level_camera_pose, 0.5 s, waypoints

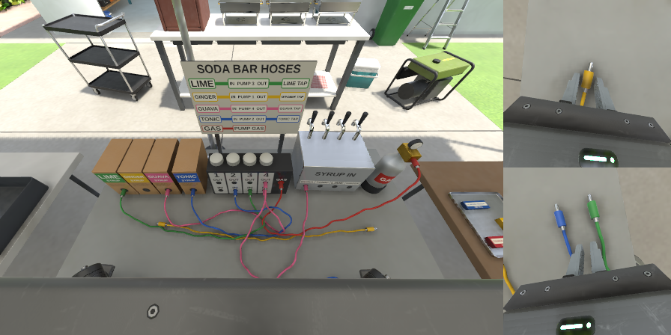R 417 778 21, 41 91 -2, -4 0 -100, 13. L -543 804 43, -41 91 1, 2 0 100, 28. Base. Head 0 54. Camera 823, 0 81 58, 100 0 0
R604694255541591498496500400013 L364701261459591501502500600028 B500500500 E500500

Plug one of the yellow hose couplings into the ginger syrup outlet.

R604701254541591498496500400029 L364702261459591501502500600000
